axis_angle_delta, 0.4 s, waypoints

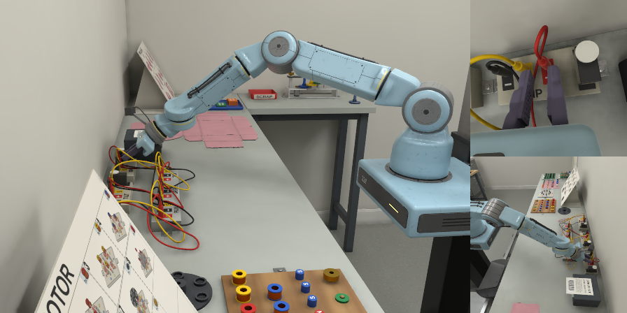R 829 -217 59, 79 0 -61, 0 -100 0, 18. Base. Camera 711 1104 511, -14 -93 -33, -99 14 2

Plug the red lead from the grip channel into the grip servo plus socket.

position: -8.0 -0.1 11.5
base: 0.0 0.0 0.0
